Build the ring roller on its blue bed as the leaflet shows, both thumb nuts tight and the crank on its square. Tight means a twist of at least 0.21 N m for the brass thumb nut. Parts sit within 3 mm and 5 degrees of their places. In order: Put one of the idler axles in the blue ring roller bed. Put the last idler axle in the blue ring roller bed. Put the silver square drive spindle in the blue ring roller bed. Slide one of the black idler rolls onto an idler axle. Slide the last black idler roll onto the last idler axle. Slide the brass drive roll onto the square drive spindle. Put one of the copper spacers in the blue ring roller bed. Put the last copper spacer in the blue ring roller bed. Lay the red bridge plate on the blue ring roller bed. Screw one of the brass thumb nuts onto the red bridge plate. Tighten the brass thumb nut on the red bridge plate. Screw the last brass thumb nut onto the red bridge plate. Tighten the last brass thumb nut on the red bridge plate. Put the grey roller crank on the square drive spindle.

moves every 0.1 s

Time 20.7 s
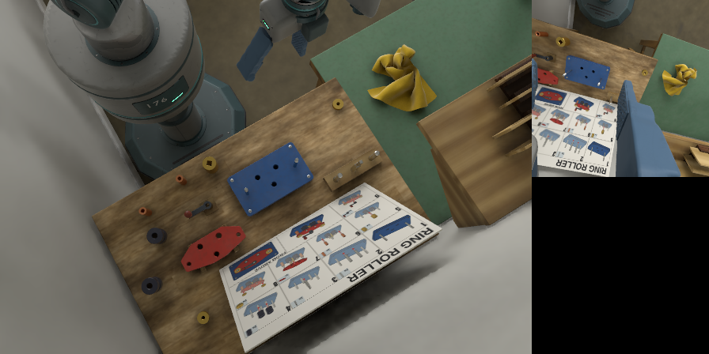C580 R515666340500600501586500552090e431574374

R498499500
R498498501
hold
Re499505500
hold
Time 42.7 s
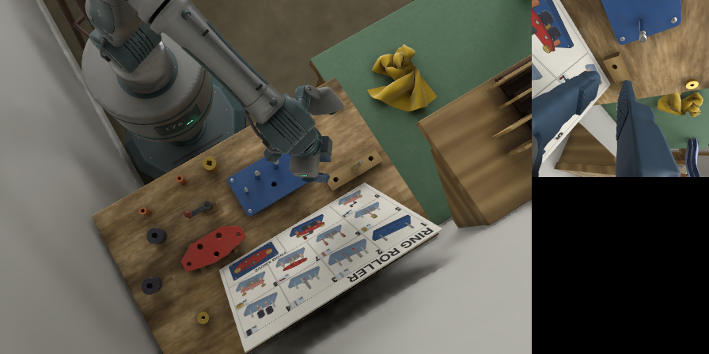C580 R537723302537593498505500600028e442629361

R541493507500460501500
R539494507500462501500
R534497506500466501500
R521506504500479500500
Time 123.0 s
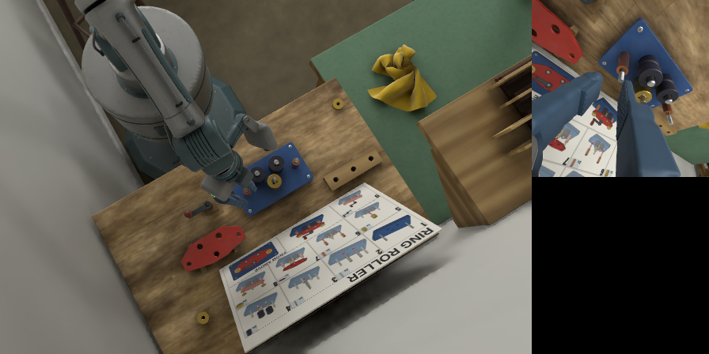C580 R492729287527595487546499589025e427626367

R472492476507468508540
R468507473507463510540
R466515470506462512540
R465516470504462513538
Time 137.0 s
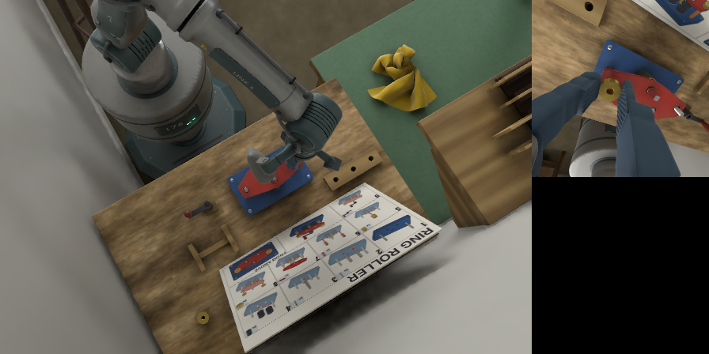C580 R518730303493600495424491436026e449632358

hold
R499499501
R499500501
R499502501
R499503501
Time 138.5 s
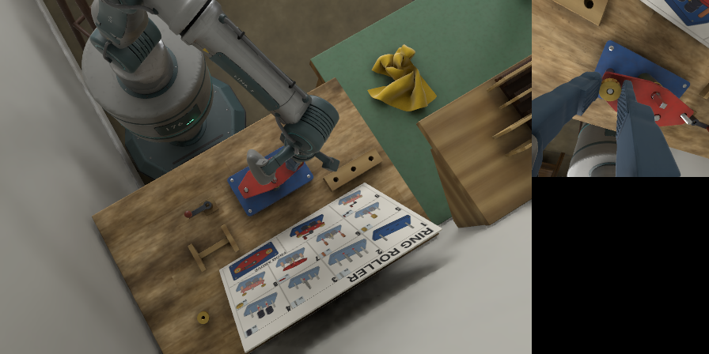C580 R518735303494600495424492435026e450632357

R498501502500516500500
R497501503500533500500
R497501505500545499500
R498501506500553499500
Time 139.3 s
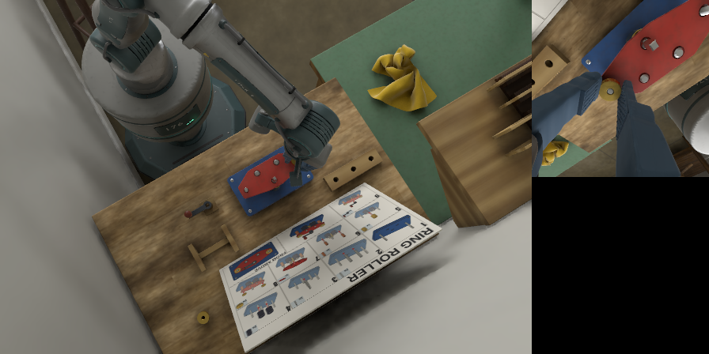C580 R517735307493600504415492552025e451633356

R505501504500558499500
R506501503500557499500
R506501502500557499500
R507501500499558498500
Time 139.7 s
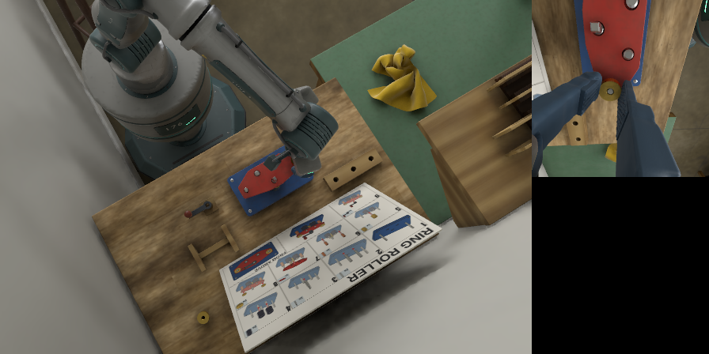C580 R520735309498600508483492598025e451632356

R507501499499558499500
R506501497500558499500
R506501496500557499500
R505501494499557499500
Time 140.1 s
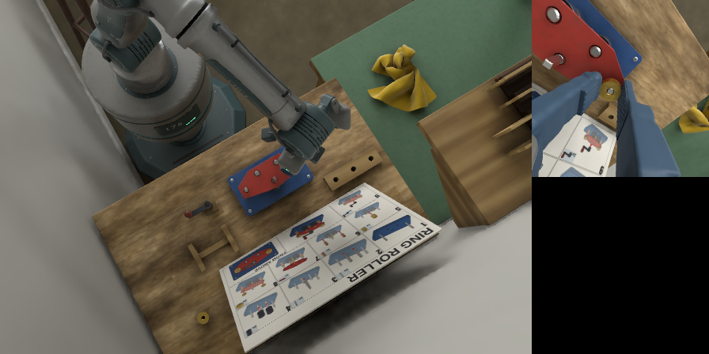C580 R522735308505600507563492577025e450632356

R504501493499558499500
R502501493499558499500
R501501492499557499500
R499501492499557499500
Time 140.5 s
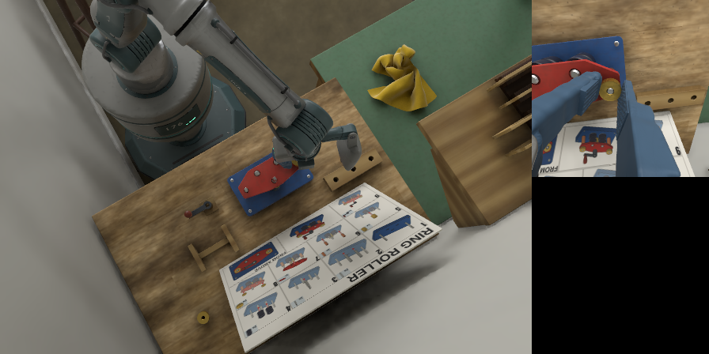C580 R524735306507600501600493503025e449632357

R498501492499557499500
R496501493499558499500
R495501494499558499500
R494501495499557499500
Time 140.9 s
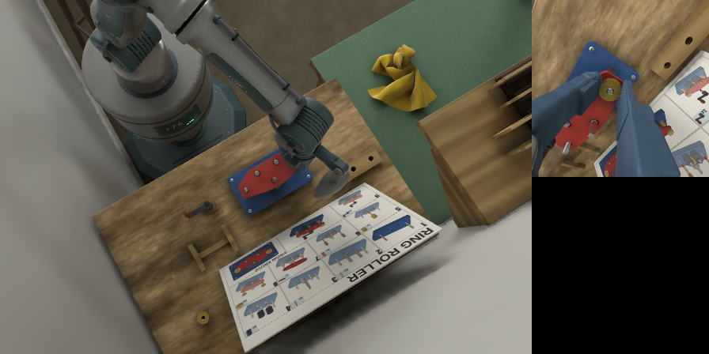C580 R523735303505600495568493427025e449631357

R493501496499557499500
R492501497499556500500
R493501499499550500500
R494501499499540500510
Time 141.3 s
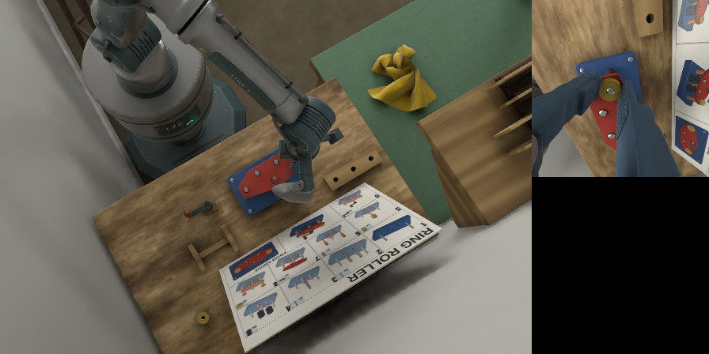C580 R520735302500600493495493400025e450632357

R496501500499523500509
hold
hold
R499498500500498500500
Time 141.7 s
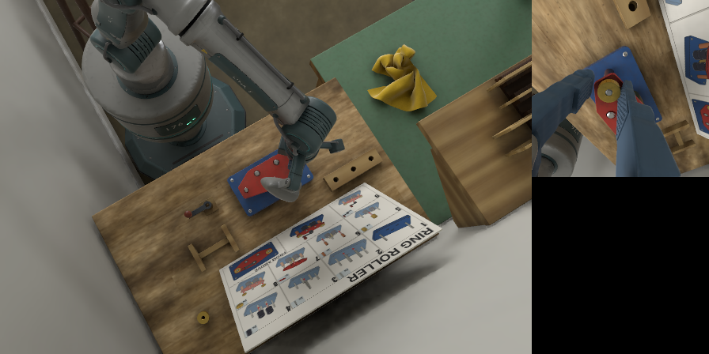C580 R519736302498600493475492403035e450632357

R500498499500485500500
R502499498500470500500
R505499499500456500500
R506498501500448500500
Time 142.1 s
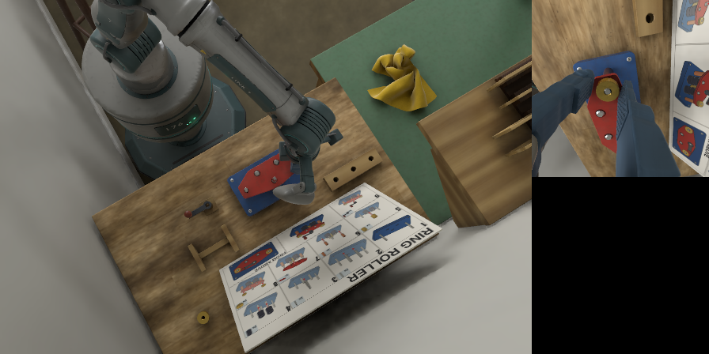C580 R521736301501600493515493401035e450632357

R506498503499444500500
R506499505499443500500
R505499506500443500500
R503499507501444500500
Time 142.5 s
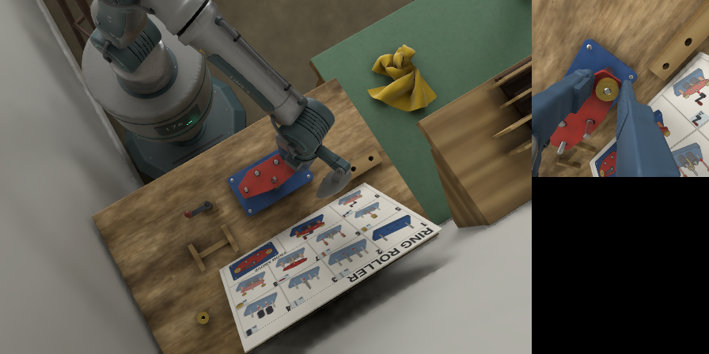C580 R524736303506600495583492445035e449632357

R501498507500444500500
R500499508500444500500
R498499509500444500500
R497499508500443500500
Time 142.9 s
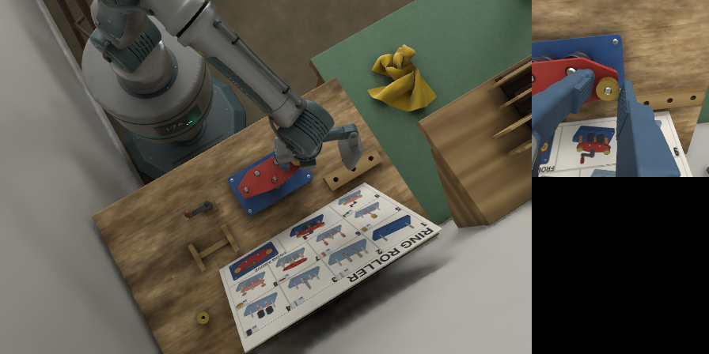C580 R524736306508600501596492525035e449632357

R495498507501443501500
R494499506501444501500
R492499505500444500500
R491499504500444500500
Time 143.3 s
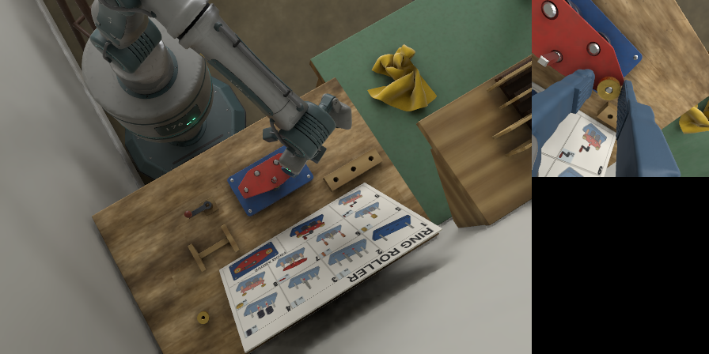C580 R523736309504600507545492589035e450632356

R491498503500444501500
R491499501500444501500
R491499499500443501500
R491499497500443501500
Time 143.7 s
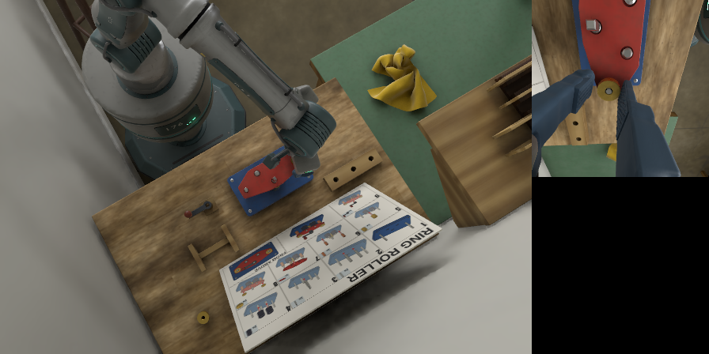C580 R519735309498600507464493593035e450632356

R492499496500444501500
R493499495500444501500
R495499494500444501500
R497499493500444501500
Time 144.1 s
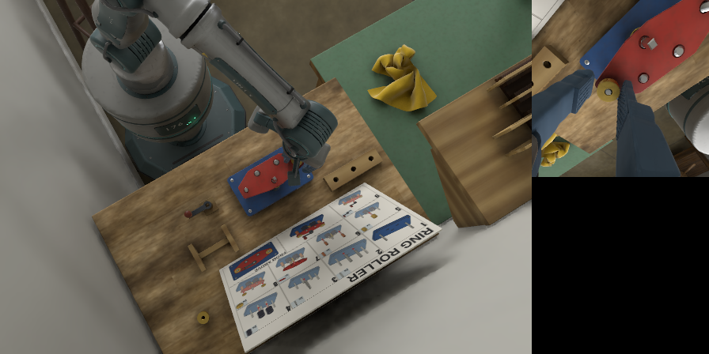C580 R517736307493600503407492535035e451632356

R498499492500444501500
R499498492500445500500
R502498495500452500500
R503499497499462500482
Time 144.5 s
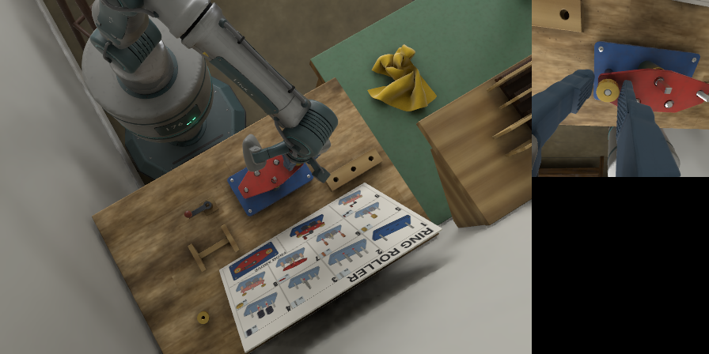C580 R517735304493600498410492458035e451632356

R502499499499478500500
hold
R500499500500499500500
hold
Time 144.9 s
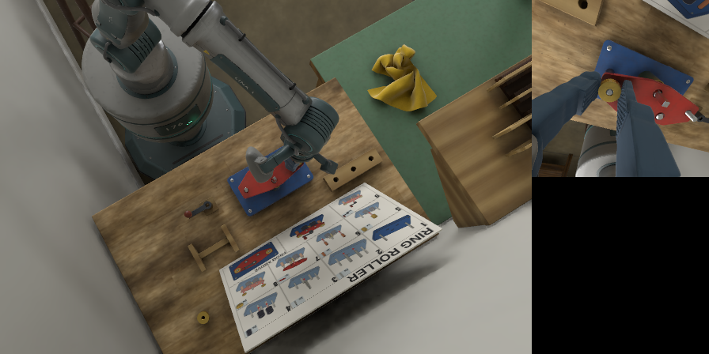C580 R517736303493600496420492441026e451632357

hold
R499499502500516499500
R498499504500533499500
R498499505500545499500
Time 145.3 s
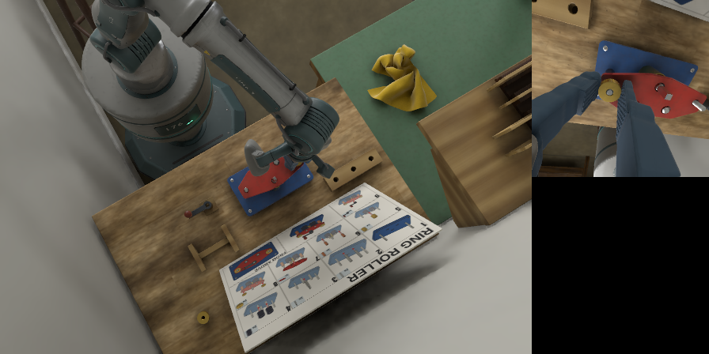C580 R517736304492600497409492460026e451632357

R499499506500553499500
R500499507500557499500
R502499507500558499500
R503499506500557499500
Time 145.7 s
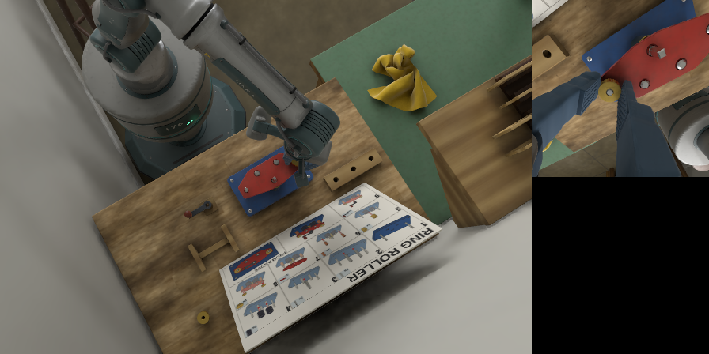C580 R517736307492600503408491538026e451633356

R504499505500557499500
R505499504500558498500
R506499503499558498500
R507499501499557499500
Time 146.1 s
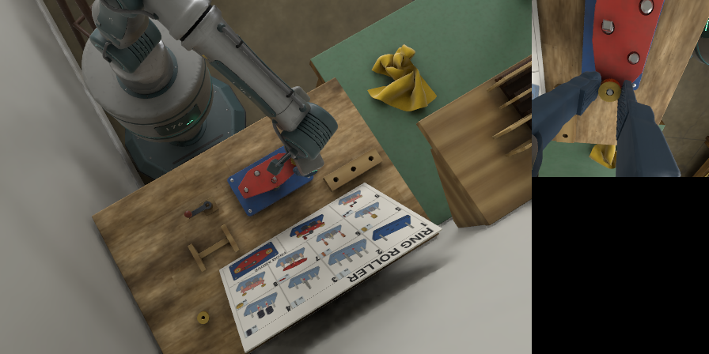C580 R519736309497600508467492594026e451632356

R507499500500557499500
R507499498500557499500
R506499497500558499500
R505499495499558499500
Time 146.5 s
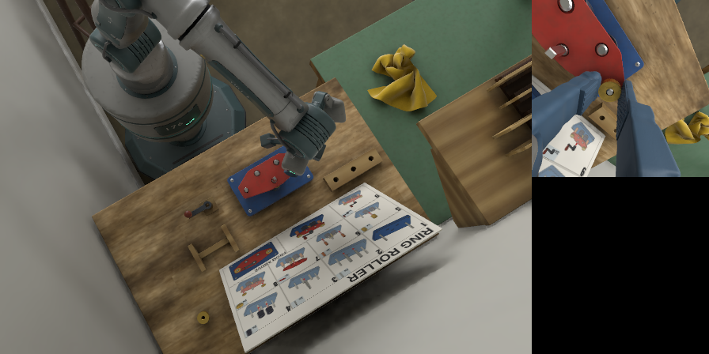C580 R522736309503600507548492587026e450632356

R504499494499557498500
R503499493499557498500
R502499493499557499500
R500499492499557499500
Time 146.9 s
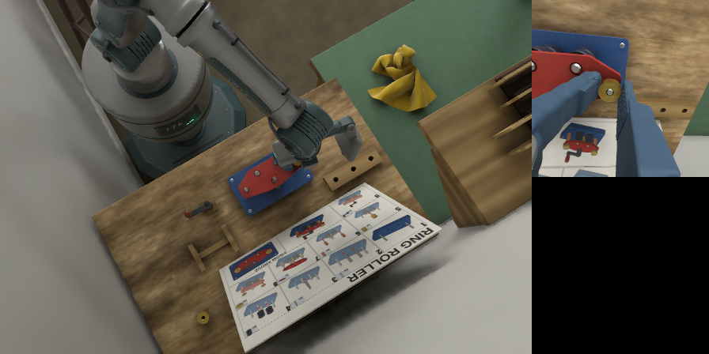C580 R524736306507600502597493522026e449632357

R499499492499557499500
R497499493499558499500
R496499493499558498500
R495499494499557499500
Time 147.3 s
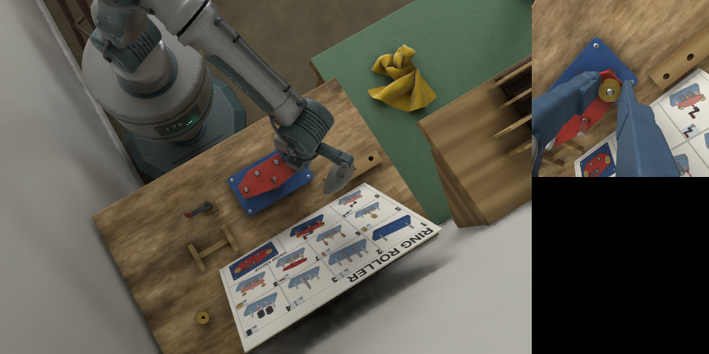C580 R523736304505600496581493441026e449632357

R494499495499556499500
R493499497498556499500
R493499498498555499500
R493499499499548500500
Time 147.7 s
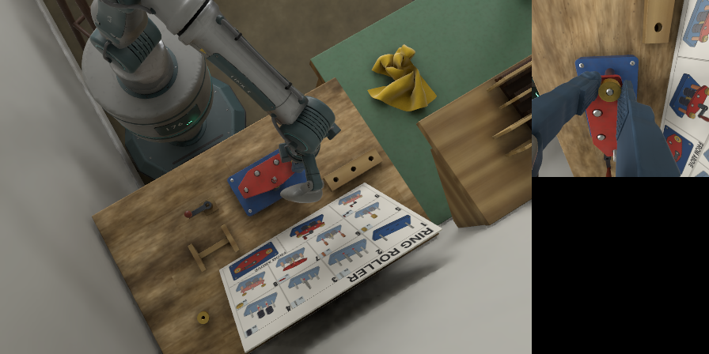C580 R521736302501600493511493401026e450632357

R494499500499539500510
R496499500499522500508
R498499500499508500500
hold
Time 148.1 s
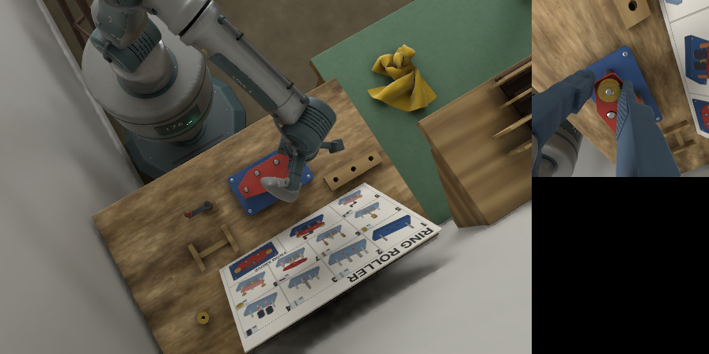C580 R519736302498600493474492404034e450632357

R499499501500497500500
R501499499500484500500
R503498498500469500500
R505498499500456500500
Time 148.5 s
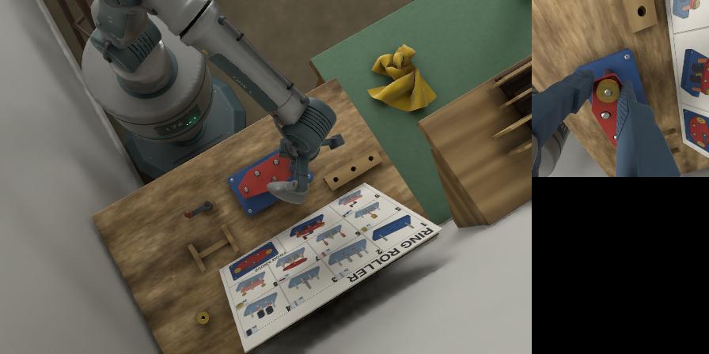C580 R520736301499600492497492400034e450632357

R505499501500448500500
R505499503500445500500
R506498504500444500500
R505498506500443500500
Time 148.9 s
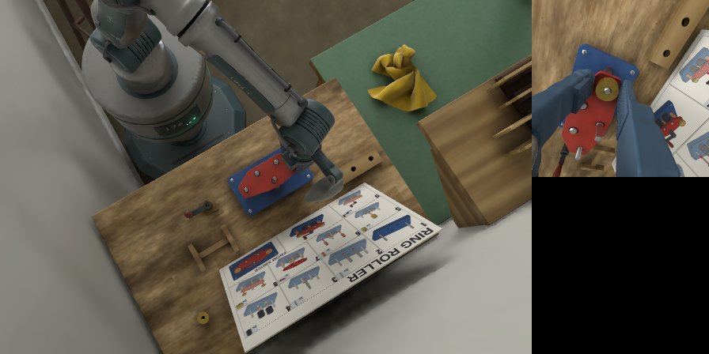C580 R523736302505600494569492428034e450632357

R503499507500443500500
R501499508500444500500
R500499509500444500500
R498499509500444500500
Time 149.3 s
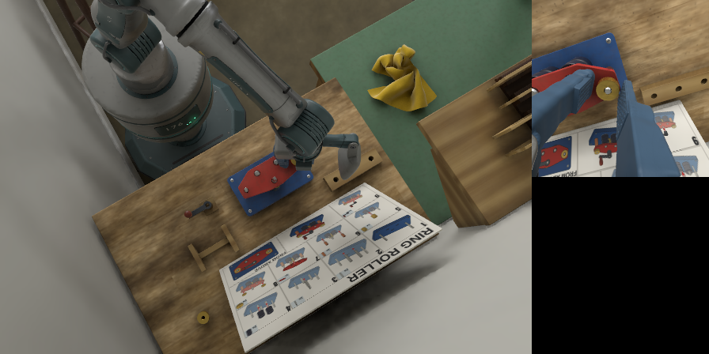C580 R525736306508600500600492504034e449632357

R497499508501444500500
R495498507501443500500
R494499506500443501500
R492499505500444501500
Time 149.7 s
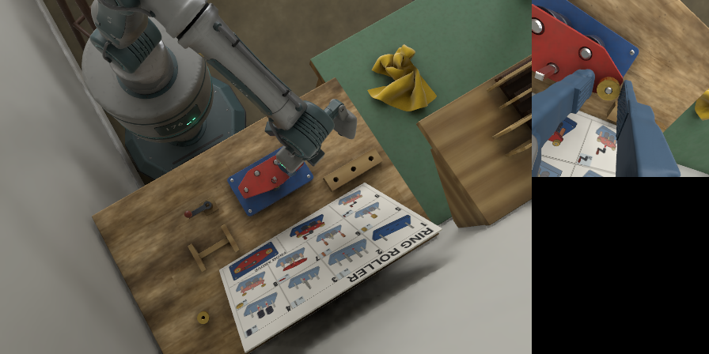C580 R523736308505600506563492577034e450632357

R492499504500444501500
R491499502501444500500
R491499501501444501500
R491499499500444501500
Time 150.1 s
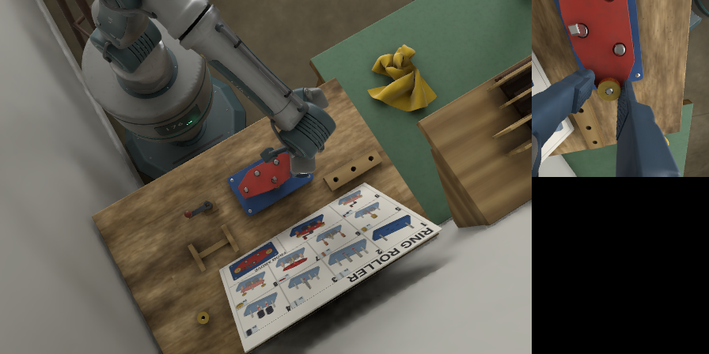C580 R520736309500600508495492600034e451632356

R491499498500443500500
R492498496500443500500
R493498494500444501500
R495499493500444501500
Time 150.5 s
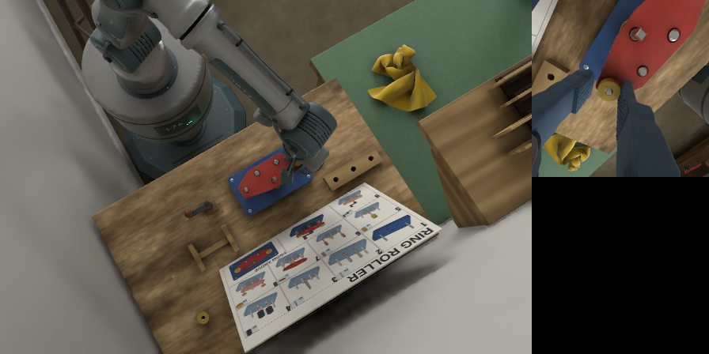C580 R517736308494600505416492554034e451632356

R496499493500444501500
R498499493499444501500
R499499493499445500500
R502499495500452500500
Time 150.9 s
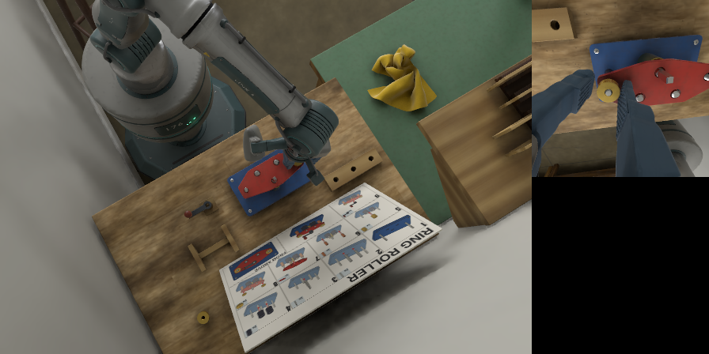C580 R517736304492600498404492474034e451632356

R503498496500462500482
R502499499500478500500
hold
R500499501
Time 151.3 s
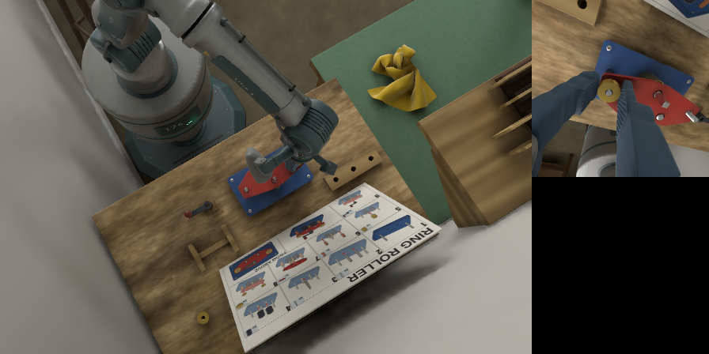C580 R517736303493600496420492441027e451632356

hold
hold
R499499500500500500500
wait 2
R499499502500515499500
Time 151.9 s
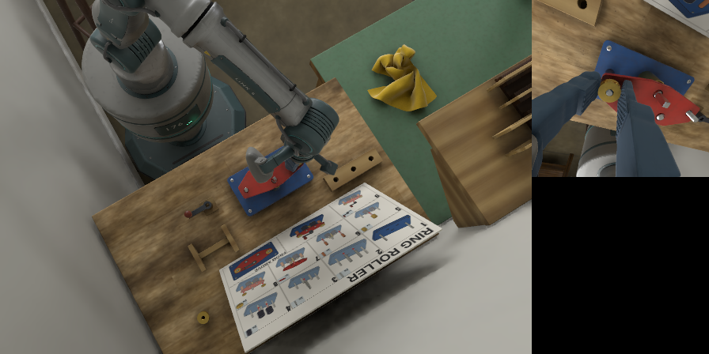C580 R517736303493600496418492443027e451632356

R498499504499532499500
R498499506500545499500
R499499507500553499500
R501499507500556499500
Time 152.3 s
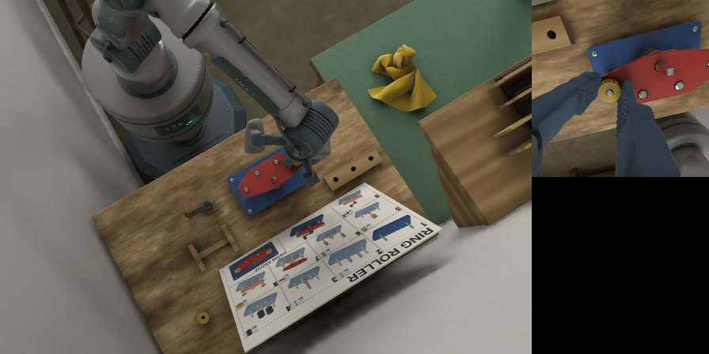C580 R517736306492600500401492508027e451632356

R502499507500557499500
R504499506500557499500
R505499505500557499500
R506499504500556498500
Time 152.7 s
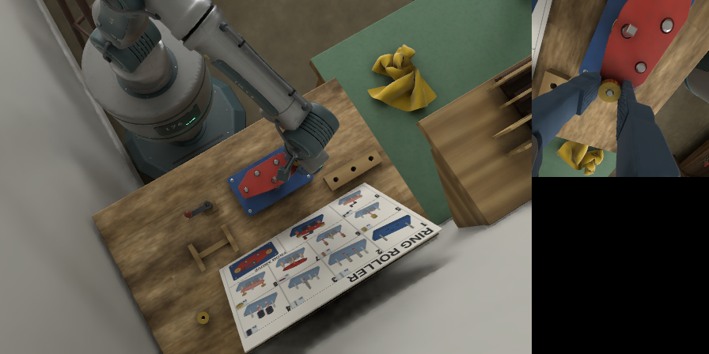C580 R518736308494600506440492580027e452633356

R507499503500557498500
R508499501500557499500
R508499500499557499500
R507499498499556499500
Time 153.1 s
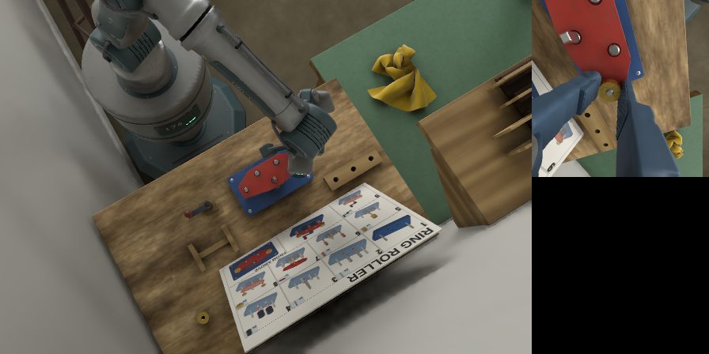C580 R521736309501600508520492598027e451633356

R507499496499556498500
R506499495499557498500
R505499494499557499500
R504499493499557499500
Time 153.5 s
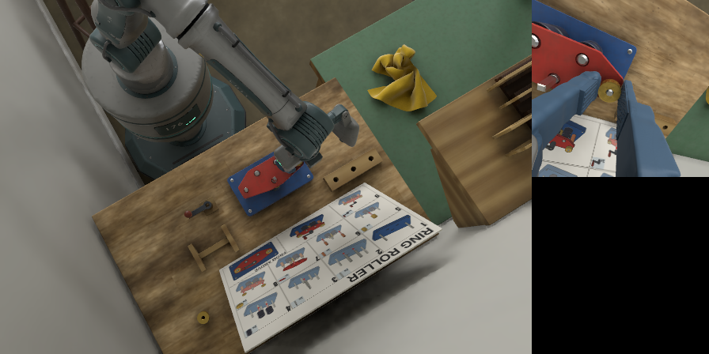C580 R523736308506600504586493551027e450632356

R502499492499557499500
R501499492499556499500
R499499492499556499500
R498499492499557499500
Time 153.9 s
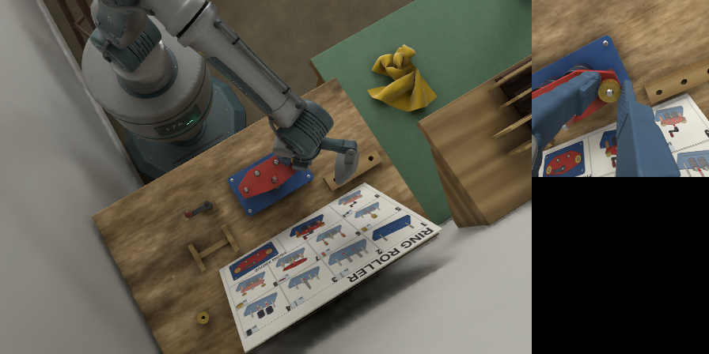C580 R524736305507600499595493470027e450632357

R496499493499557499500
R495499494499557499500
R494499495498557499500
R493499496498556499500
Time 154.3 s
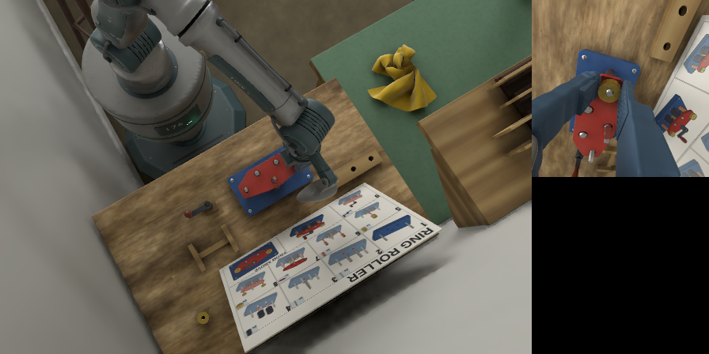C580 R522736302503600494540493409027e450632357

R493499498498555499500
R493499499499548500500
R494499500499538500510
R496499500499522500507
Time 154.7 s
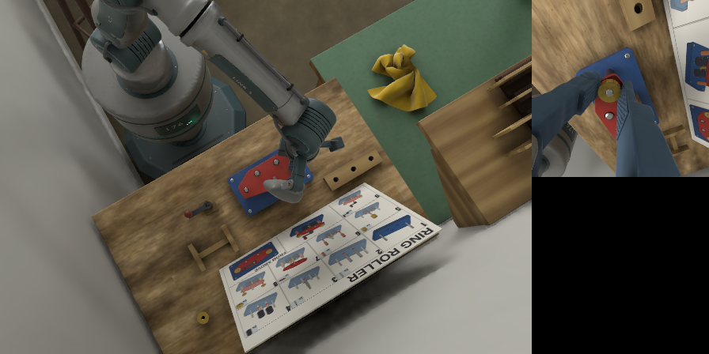C580 R520736302498600493477493403027e450632357

R498499500499508500500
hold
R499499501499497500500
R501498499499484500500
